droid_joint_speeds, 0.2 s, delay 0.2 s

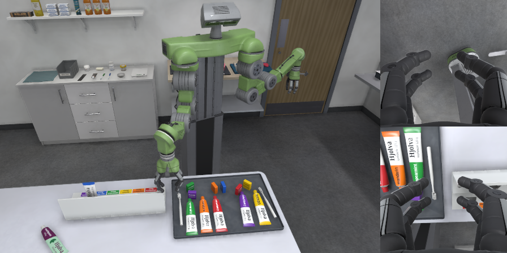R joints 34 -9 86 42 63 -149 139, 463 -445 164, 10 -4 -99, -36 -93 0, 45, tips 18 -31 147, 18 30 147, -18 31 146, -18 -30 147. L joints 102 1 91 24 68 -157 115, -15 648 188, 0 0 -100, 86 -51 0, 40, tips 18 28 147, 18 -28 147, -18 -28 146, -18 28 147. Torso joints 779. Base. Camera 1247 -691 1005, -77 34 -55, 41 91 -1

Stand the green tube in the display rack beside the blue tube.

[-0.30, 0.27, -0.72, 0.04, -0.44, 0.56, -0.16, 0.65, 0.000, 0.000, 0.000, 0.000, 0.000, 0.000, 0.000, 0.000, 0.000, 0.000, 0.000, 0.000, 0.01, 0.00, 0.00, 0.00, 0.00, 0.00, -0.01, 0.68, 0.000, 0.000, 0.000, 0.000, 0.000, 0.000, 0.000, 0.000, 0.000, 0.000, 0.000, 0.000, 0.000, 0.000, 0.000, 0.00]
